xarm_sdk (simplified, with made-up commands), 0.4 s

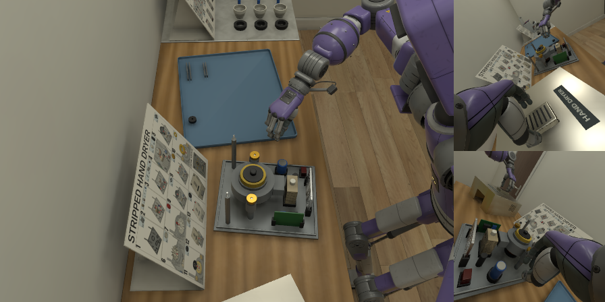R 421 -198 132, 18 18 -97, 69 68 26, 12, tips 15 34 124, 24 60 125, 6 60 125, -10 40 66. L 530 405 185, 0 0 -100, -36 93 0, 59, tips 14 -10 124, 24 -84 125, 6 -84 125, -10 -40 66. Base. Camera 570 589 1027, 0 -63 -78, -100 1 -1
right.set_servo_cartesian([421.2, -197.7, 131.8, 165.0, -0.2, 134.9])
right.set_gripper_position(104)
right.move_thumb(14.9, 33.6, 123.9)
right.move_index(23.5, 60.3, 124.9)
right.move_middle(6.3, 60.4, 124.9)
right.move_ring(-10.1, 40.0, 66.2)
left.set_servo_cartesian([529.5, 405.3, 185.3, -180.0, 0.2, -158.7])
left.set_gripper_position(522)
left.move_thumb(14.4, -9.8, 124.0)
left.move_index(23.5, -83.9, 125.3)
left.move_middle(6.4, -83.8, 125.2)
left.move_ring(-10.0, -40.4, 66.5)
base.move(0.0, 0.0, 0.0)

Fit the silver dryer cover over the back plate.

right.set_servo_cartesian([421.3, -197.8, 131.8, 165.0, -0.1, 134.8])
right.set_gripper_position(105)
right.move_thumb(14.9, 33.3, 124.0)
right.move_index(23.6, 60.4, 124.9)
right.move_middle(6.3, 60.6, 125.0)
right.move_ring(-10.1, 40.1, 66.5)
left.set_servo_cartesian([529.4, 404.3, 156.2, -180.0, 0.2, -158.7])
left.move_thumb(14.6, -10.4, 124.0)
left.move_index(23.5, -84.1, 125.3)
left.move_middle(6.4, -84.0, 125.2)
